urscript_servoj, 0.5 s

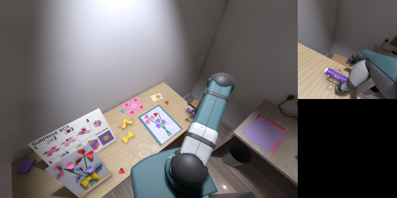R joints 46 66 103 -31 33, 479 -389 75, 34 11 -93, 32 -95 0, 74, tips 16 3 125, 21 92 126, 4 94 125. Torso joints 818. Base. Camera 13 152 962, 61 -17 -78, -28 -96 0
servoj([0.8018, 1.1476, 1.7997, -0.5381, 0.5673])
rq_move(57)
set_thumb([0.016, 0.003, 0.125])
set_index([0.021, 0.092, 0.126])
set_middle([0.004, 0.094, 0.125])
set_torso([0.818])
set_base([0.000, 0.000, 0.0000])

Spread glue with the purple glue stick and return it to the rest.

servoj([0.7748, 1.2714, 1.6712, -0.5318, 0.5683])
rq_move(138)
set_thumb([0.015, 0.017, 0.125])
set_index([0.021, 0.077, 0.125])
set_middle([0.004, 0.078, 0.125])
set_base([0.000, 0.000, 0.0003])
